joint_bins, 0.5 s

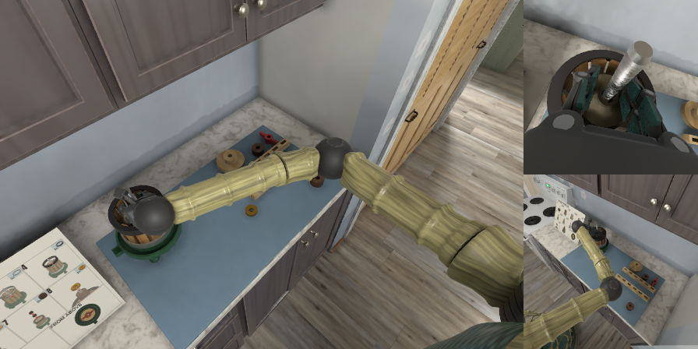R joints 77 18 100 92 31 82 74, 917 86 197, 75 -3 -66, -3 -100 2, 45. Torso joints 764. Base. Camera 336 187 923, 42 -46 -78, -74 -68 0

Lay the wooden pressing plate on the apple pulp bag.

135 134 131 155 135 150 136 160 128 128 128 128
